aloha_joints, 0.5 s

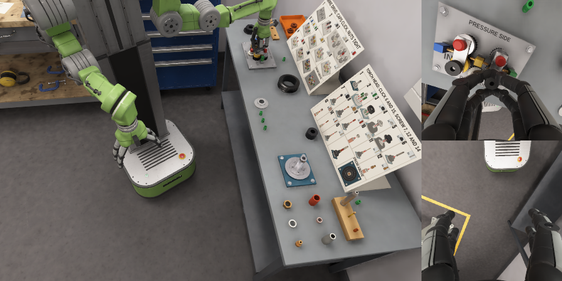R joints -6 -38 96 56 119 149 35, 430 -159 974, 0 0 -100, 0 100 0, 126, tips 18 -74 147, 18 74 147, -18 74 147, -18 -74 147. L joints 83 -12 80 26 39 -116 129, 134 638 875, 0 0 -100, 99 -11 0, 0, tips 19 2 146, 18 -5 146, -18 -2 145, -18 5 145. Torso joints 745. Base. Camera 950 -231 1761, -45 32 -83, 56 83 2
[1.451, -0.208, 1.402, 0.459, 0.680, -2.028, 2.254, 0.00, 0.019, 0.002, 0.146, 0.018, -0.005, 0.146, -0.018, -0.002, 0.145, -0.018, 0.005, 0.145, -0.102, -0.670, 1.674, 0.970, 2.079, 2.604, 0.606, 1.00, 0.018, -0.074, 0.147, 0.018, 0.074, 0.147, -0.018, 0.074, 0.147, -0.018, -0.074, 0.147, 0.745, 0.000, 0.000, 0.000]

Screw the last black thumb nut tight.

[1.449, -0.183, 1.259, 0.645, 0.736, -2.132, 1.131, 0.00, 0.018, -0.007, 0.140, 0.018, 0.012, 0.138, -0.018, 0.011, 0.138, -0.018, -0.009, 0.138, -0.101, -0.673, 1.680, 0.964, 2.086, 2.596, 0.611, 1.00, 0.018, -0.074, 0.147, 0.018, 0.074, 0.147, -0.018, 0.074, 0.147, -0.018, -0.074, 0.147, 0.745, 0.000, 0.000, 0.000]
